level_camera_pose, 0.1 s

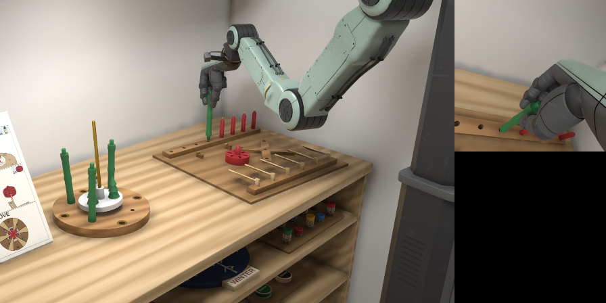R -10 571 1878, -3 100 5, -43 -5 90, 7, tips 20 41 148, 32 68 150, 8 67 149, -13 50 71. Base. Camera 726, 3 36 93, 100 -7 0
R498643720497600505457495590007t500500500i500500500m500500500r500500500 B500500500

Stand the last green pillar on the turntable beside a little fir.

R497641718497600504454495588000t502519494i497488496m499492496r500500498
